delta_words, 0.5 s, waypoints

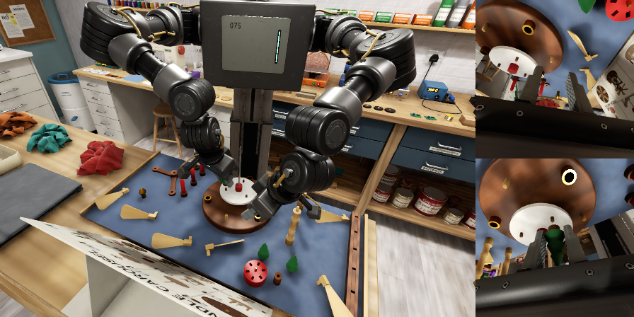R -24 470 534, 25 92 28, -74 0 67, 28. L 48 447 402, -40 85 34, -59 4 -81, 36. Camera 587, 2 59 81, 100 -3 0

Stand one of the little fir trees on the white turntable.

R right 1 down 5 tipaway 0 close 10 L right 91 down 35 near 72 tipnear 5 ccw 21 tipright 7 open 8
